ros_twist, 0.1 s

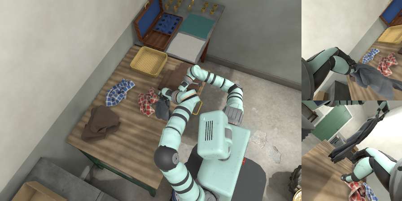R 406 -326 926, 15 55 -82, 22 79 57, 49, tips 13 9 104, 17 70 105, 4 70 105. L 423 -149 1190, 28 -5 -96, -95 17 -28, 0, tips 10 -31 105, 18 -42 105, 1 -41 105. Base. Camera 185 371 2148, 26 -43 -86, -89 -45 -5

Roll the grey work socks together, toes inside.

right_twist: {linear: {x: 0.000, y: 0.000, z: 0.000}, angular: {x: 0.00, y: 0.00, z: 0.00}}
right_gripper: {position: 0.049}
right_thumb: {thumb_x: 0.000, thumb_y: 0.000, thumb_z: 0.000}
right_index: {index_x: 0.000, index_y: 0.000, index_z: 0.000}
right_middle: {middle_x: 0.000, middle_y: 0.000, middle_z: 0.000}
left_twist: {linear: {x: -0.011, y: -0.131, z: 0.071}, angular: {x: -0.04, y: -0.06, z: 0.28}}
left_gripper: {position: 0.000}
left_thumb: {thumb_x: 0.000, thumb_y: 0.000, thumb_z: 0.000}
left_index: {index_x: 0.000, index_y: 0.000, index_z: 0.000}
left_middle: {middle_x: 0.000, middle_y: 0.000, middle_z: 0.000}
cmd_vel: {linear: {x: 0.000, y: 0.000}, angular: {z: 0.00}}
